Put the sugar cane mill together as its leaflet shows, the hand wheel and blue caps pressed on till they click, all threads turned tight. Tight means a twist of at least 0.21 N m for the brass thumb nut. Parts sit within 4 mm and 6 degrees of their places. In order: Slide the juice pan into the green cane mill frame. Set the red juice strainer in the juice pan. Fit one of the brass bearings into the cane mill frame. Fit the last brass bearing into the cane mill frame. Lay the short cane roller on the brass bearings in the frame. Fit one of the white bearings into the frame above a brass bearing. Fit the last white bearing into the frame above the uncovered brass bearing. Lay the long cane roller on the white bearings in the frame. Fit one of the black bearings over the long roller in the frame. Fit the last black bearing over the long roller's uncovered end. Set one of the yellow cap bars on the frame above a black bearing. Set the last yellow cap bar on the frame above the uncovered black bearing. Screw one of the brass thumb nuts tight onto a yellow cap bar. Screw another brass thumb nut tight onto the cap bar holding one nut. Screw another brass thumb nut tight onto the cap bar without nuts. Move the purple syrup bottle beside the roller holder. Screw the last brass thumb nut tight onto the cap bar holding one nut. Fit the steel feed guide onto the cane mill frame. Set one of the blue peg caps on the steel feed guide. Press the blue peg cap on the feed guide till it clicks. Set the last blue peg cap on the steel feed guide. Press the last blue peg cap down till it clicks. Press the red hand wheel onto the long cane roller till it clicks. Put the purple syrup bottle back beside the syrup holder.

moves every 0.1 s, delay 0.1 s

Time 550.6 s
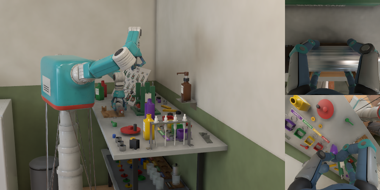C512 R492575785500600501477499597037t500511609i519500591m500561624r481500591e480552719 L465652864500600500585500448081t500550623i545500623m500456623r455500623e428589926

Lt500460485i443500465m500555466r554500467
Lt500465488i447500471m500551471r550500472
Lt500472492i453500478m500545479r544500479
Lt500479496i460500486m500538486r537500486
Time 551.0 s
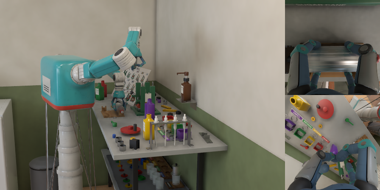C512 R492575785500600501477499597037t500511609i519500591m500561624r481500591e480552719 L465653864500600500585500448074t500545623i544500623m500458623r458500623e428589926

Lt500484498i466500490m500532490r531500490
Lt500487498i470499492m500529492r527499492
L500493500t500488499i472499493m500526493r525499494
L500487500t500486498i470499492m500528492r527499492
L500477500t500483498i467499490m500532490r531499491
L500469500t500480496i463499487m500535487r534499488
L499469499i463499487m500536487r535499488
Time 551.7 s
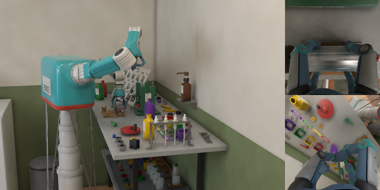C512 R492575785500600501477499597037t500511609i519500591m500561624r481500591e480552719 L465646864500600499586500448074t500545623i544500623m500458623r458500623e428585927

L499470499501500500500i463499488m500535488r534499488
L499479499t500481497i464499488m500534489r533499489
L499488499t500482497i465499489m500533489r532499490
Lt500483497i466499489m500532489r531499490
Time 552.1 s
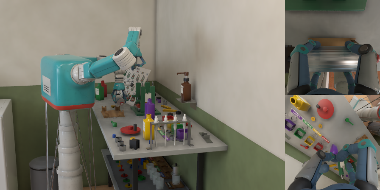C512 R492575785500600501477499597037t500511609i519500591m500561624r481500591e480552719 L465638864500600500586500448074t500545623i544500623m500458623r458500623e429581927

Li466499490m500532490r531499490
Li467498490r530498490
L499490501501500499500i466498490r530498490
L500481502501500497500i466498490r531498490
L500466505501500494500i466498490m501532490r531498490
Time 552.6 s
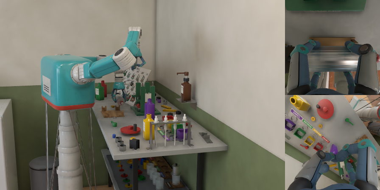C512 R492575785500600501477499597037t500511609i519500591m500561624r481500591e480552719 L465635865502600501586499448074t500545623i544500623m500458623r458500623e428579927

L500451507502500492500i466498490m501532490r531498490
L501440509503500490500i466498490m501532490r531498490
L502438509503501489500i466498490m501532490r531498490
L510444510503501488500i466498490m501532490r531498490
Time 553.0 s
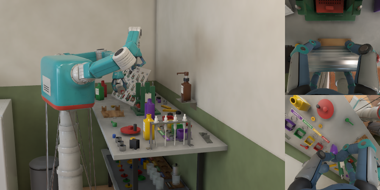C512 R492575785500600501477499597037t500511609i519500591m500561624r481500591e480552719 L466614868516599503584488448074t500545623i544500623m500458623r458500623e425565931

L522457511503500488500i466498490m501532490r531498490
L537473512504500489500i467498490m501532490r530498490
L551486513504500488500i467498490m501532490r530498490
L558495513503500488500t500484497i467497490m501532490r530497490
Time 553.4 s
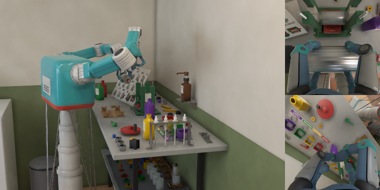C512 R492575785500600501477499597037t500511609i519500591m500561624r481500591e480552719 L482602874532594508581477447074t500545623i544500623m500458623r458500623e425559930

L560497513503501488500i467497490m501531490r530497490
L553501512503501489500i467497490m501532490r531497490
L541507509502500491500i467497490m501532490r531497490
L526516505501500494500t500483497i466497490m501532490r531497490
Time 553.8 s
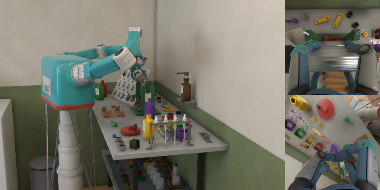C512 R492575785500600501477499597037t500511609i519500591m500561624r481500591e480552719 L507605880547588511577466445074t500545623i544500623m500458623r458500623e429563924

L511524501i466497490m501532490r531497490
L502525500i467497490m501532490r531497490
L498518499i467497490m501532490r530497490
L498508498t500484497i467497490m501532490r530497490
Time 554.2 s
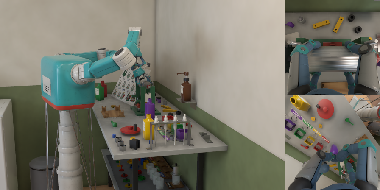C512 R492575785500600501477499597037t500511609i519500591m500561624r481500591e480552719 L509615881548587511576465445074t500545623i544500623m500458623r458500623e430569924

L498501498501500499500i467497490m501531490r530497490
Li467496490m501531490r530496490
Li467496490m501531490r530496490
Li467496490m501531490r530496490
Li467496490m501531490r530496490
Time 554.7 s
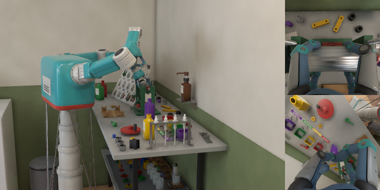C512 R492575785500600501477499597037t500511609i519500591m500561624r481500591e480552719 L509617880548587512576465445074t500545623i544500623m500458623r458500623e430570924

Li467496490m501531490r530496490
L497494499i467496490m501531490r530496490
Li467496490m501531490r530496490
Li467496490m501531490r530496490
Li467496490m501531490r530496490
Li467496490m501531490r530496491
Lt500484498i467496490m501531491r530496491
L497497499i467496490m501531490r530496490
L497500499i467496490m501531490r530496490
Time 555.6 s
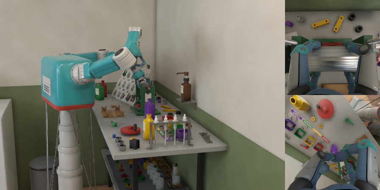C512 R492575785500600501477499597037t500511609i519500591m500561624r481500591e480552719 L508617880549587512576465445074t500545623i544500623m500458623r458500623e430569924

L497506499i467496490m501532490r531496490
L498511498t500483497i466496489m501533489r531496489
L498512498i465496489m501533489r532496489
L498508499i466495489m501533489r532495489
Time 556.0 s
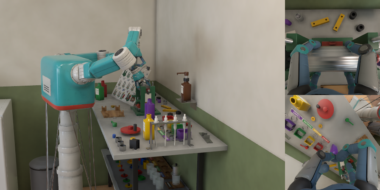C512 R492575785500600501477499597037t500511609i519500591m500561624r481500591e480552719 L508622880548587512576465445074t500545623i544500623m500458623r458500623e430573924

L497505499i466495489m501533489r531495489
L497502499i466495489m501533489r531495489
L498499499t500484497i466495489m501532489r531495489
Li466495489m501532489r531495490
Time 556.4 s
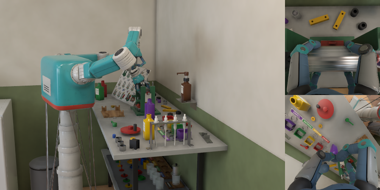C512 R492575785500600501477499597037t500511609i519500591m500561624r481500591e480552719 L508625880549587512576465445074t500545623i544500623m500458623r458500623e430574924

L498496499i466495490m501532490r531495490
Li466495490m501532490r531495490
Li466495490m501532490r531495490
Li467495490m501532490r530495490
L499499499t500492499i482497497m501517497r516497497
Lt500500501i499500500m500501500r501500500
Lt500501500i501500500m500499500r499500500
Lt500503500i502500500m500498500r498500500
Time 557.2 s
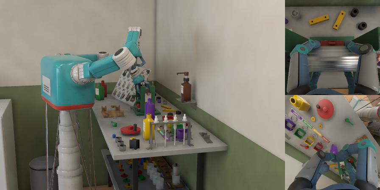C512 R492575785500600501477499597037t500511609i519500591m500561624r481500591e480552719 L508625880549586512576465445079t500548623i546500623m500455623r456500623e430574924

Lt500503500i503500500m500497500r497500500
Lt500507500i507500500m500491500r491500500
Lt500508500i509500500m500489500r489500500
Lt500505500i507500500m500492500r491500500
Lt500501500i503500500m500497500r496500500
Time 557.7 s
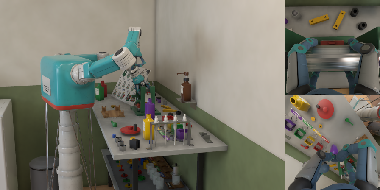C512 R492575785500600501477499597037t500511609i519500591m500561624r481500591e480552719 L508625880549586512576465445096t500555623i554500623m500446623r446500623e430574924

hold
Li499500500m500501500r501500500
Lt500499500
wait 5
L499499500
hold
hold
hold
L500491500
L500482500
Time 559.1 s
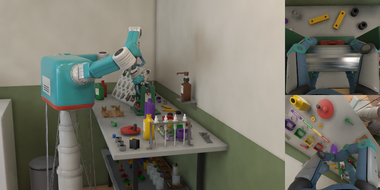C512 R492575785500600501477499597037t500511609i519500591m500561624r481500591e480552719 L508625880549587512576465445094t500554623i554500623m500446623r446500623e430574924

L499474500
L499470499
L500472500
L500478500
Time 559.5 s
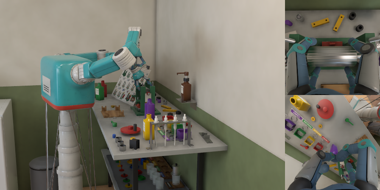C512 R492575785500600501477499597037t500511609i519500591m500561624r481500591e480552719 L508613880549587512576465445095t500554623i554500623m500446623r446500623e430568924

L500487500
hold
hold
hold
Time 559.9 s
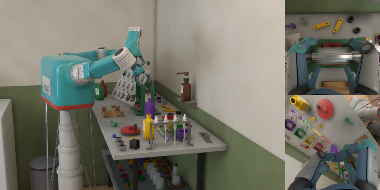C512 R492575785500600501477499597037t500511609i519500591m500561624r481500591e480552719 L508610880549587512576465445094t500554623i554500623m500446623r446500623e430566924

Rt500487511i491500503m500483501r509500503
Rt500477511i495500505m500476501r505500505
Rt500479508i506500508m500476500r494500508
Rt500480504i512500509m500480499r488500509
Rt500481502i513500509r487500509
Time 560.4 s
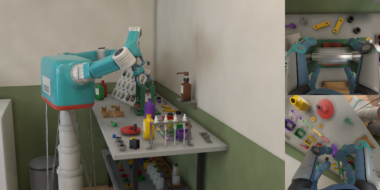C512 R492575785500600501477499597035t500488620i520500599m500537624r480500599e480552719 L508611880549587512576465445094t500554623i554500623m500446623r446500623e430566924

Ri509500507m500493499r491500507
Ri506500506r494500506
Rt500495501i505500506r495500506
Rt500495502i505500506r495500506
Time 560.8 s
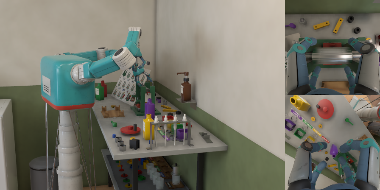C512 R492575785500600501477499597043t500474621i530500607m500530623r470500608e480552719 L508611880549587512576465445094t500554623i554500623m500446623r446500623e430566924

Ri505500505r495500505
Rt500498501i505500505r494500505
Ri506500505r494500505
R499500498i506500505r494500505 L498497500
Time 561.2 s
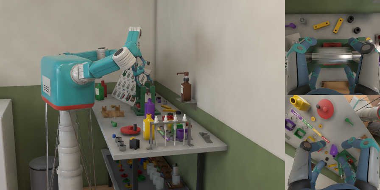C512 R492575785500600501477499597046t500470623i536500614m500530623r464500614e480552719 L508611880549587512576465445094t500554623i554500623m500446623r446500623e430566924

R500504492499501500500i506500504r494500504 L494491502500500501500
R500510483499504500500i506500504r493500504 L490482506500500502500
R500519470500507500500i507500504r493500503 L483470510499500504500
R500526459500509499500i507500503r493500503 L476459514499499505500
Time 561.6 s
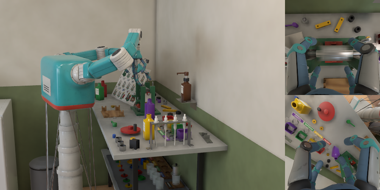C512 R493580778499600500483500598046t500470623i544500619m500530623r456500619e473552712 L504604883546588511577467445094t500554623i554500623m500446623r446500623e427562927

R500531453500511499500i507500503r493500503 L471452516499499506500
R500533451500512500500i508500502r493500502 L469451517499500507500
R501533450500512500500i508500502r493500502e443489481 L469453519498500507500
R502533450500512500500i508500502r492500502 L467458520498500507500
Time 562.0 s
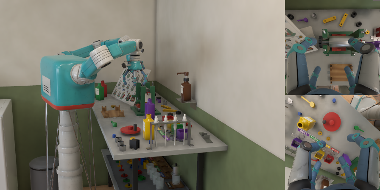C512 R494595757500600500500500600046t500470623i553500622m500530623r447500622e448547701 L491584890537592509580473446094t500554623i554500623m500446623r446500623e420552934

R502533450500512500500i508500501r492500501 L462470522499500507500
R501533450500512500500i508500501r492500501 L458481526499500506500
R501533450500512500500i508500500r492500500 L453491529498500507500
R501533451499512500500 L450497530498500507500
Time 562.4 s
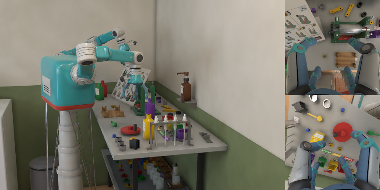C512 R495610735499600501518499598046t500470623i563500623m500530623r437500623e433543699 L473575901528596507582480446094t500554623i554500623m500446623r446500623e409548945

R502533450499512499500 L450499530499500507500
R502534449500512499500 L449499530499500507500e458498527
R502533450500511500500i501500500 L449499529499500507500e451491523
R502534450499512500500 L449499530498499507500e449494520
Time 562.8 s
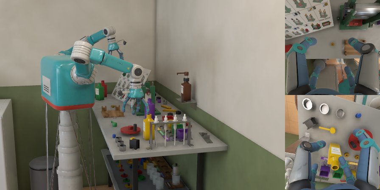C512 R496625713500600501535499594046t500470623i566500623m500530623r434500623e431542699 L451575914519598505583486447094t500554623i554500623m500446623r446500623e390547957

R502532453499511500500 L450499529498499507500e452501517
R501529457500510500500 L451498530498500507500e452503514
R501522466500508499500 L452498529499500507500
R501514477499506499500 L452499528499500507500
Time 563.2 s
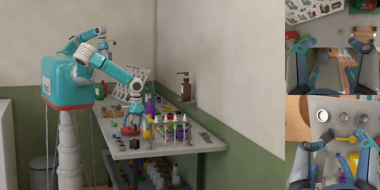C512 R497638695500600501548499587046t500470623i566500623m500530623r434500623e435545698 L429575927510600502585493447094t500554623i554500623m500446623r446500623e368548963

R500506489 L454499527499500507500
L458499525498500506500
R500499500500500500500 L468499519499500505500
L479498512
